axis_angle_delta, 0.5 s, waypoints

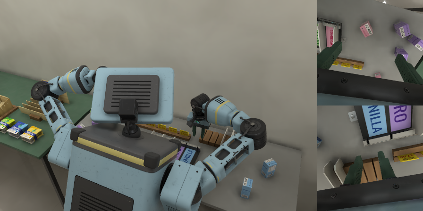R 508 -141 115, 0 0 -100, -1 100 0, 32. L 326 261 272, 0 0 -100, -1 100 0, 110. Base. Camera -495 -457 1104, 70 38 -61, 44 -90 -5

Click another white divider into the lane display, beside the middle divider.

right position: 7.9 -11.3 0.6; rotation: -0.44 0.90 -0.02 0.4
left position: 0.0 0.0 0.0
